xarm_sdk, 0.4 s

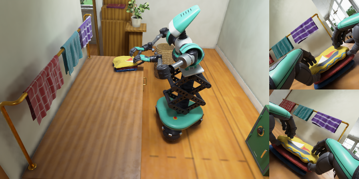R 517 -153 870, 63 34 -70, 67 22 71, 34, tips 15 22 125, 21 71 125, 4 72 125, -13 72 122, -28 74 109. L 501 -28 870, 68 -19 -71, -71 8 -70, 34, tips 15 -23 124, 21 -71 125, 4 -71 125, -13 -71 121, -28 -73 109. Base. Camera 732 1573 1737, -11 -80 -59, -99 12 2
right.set_servo_cartesian([516.5, -153.4, 870.4, 134.8, -4.9, 113.4])
right.set_gripper_position(303)
right.move_thumb(15.2, 22.1, 124.9)
right.move_index(21.1, 70.9, 125.2)
right.move_middle(3.8, 71.6, 125.4)
right.move_ring(-12.6, 71.5, 121.6)
right.move_little(-27.5, 73.6, 109.0)
left.set_servo_cartesian([501.5, -27.9, 870.3, -135.4, -4.6, -100.7])
left.set_gripper_position(297)
left.move_thumb(15.1, -22.7, 124.3)
left.move_index(20.8, -71.2, 125.1)
left.move_middle(4.0, -71.3, 125.2)
left.move_ring(-12.5, -71.4, 121.1)
left.move_little(-27.8, -73.1, 109.0)
base.move(0.0, 0.0, 0.0)

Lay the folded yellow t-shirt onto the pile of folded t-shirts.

right.set_servo_cartesian([505.2, -161.7, 875.0, 143.6, -5.1, 112.6])
right.set_gripper_position(310)
right.move_thumb(14.2, 21.5, 124.4)
right.move_index(21.1, 71.7, 125.4)
right.move_middle(3.8, 71.5, 125.4)
right.move_ring(-12.5, 70.8, 121.6)
right.move_little(-27.2, 73.3, 108.9)
left.set_servo_cartesian([487.8, -23.1, 874.7, -144.4, -5.6, -99.9])
left.set_gripper_position(298)
left.move_thumb(15.0, -22.3, 123.8)
left.move_index(20.9, -71.0, 125.1)
left.move_middle(3.7, -71.6, 125.4)
left.move_ring(-12.5, -71.5, 121.1)
left.move_little(-27.7, -73.1, 109.0)
base.move(0.1, 0.1, 0.0)
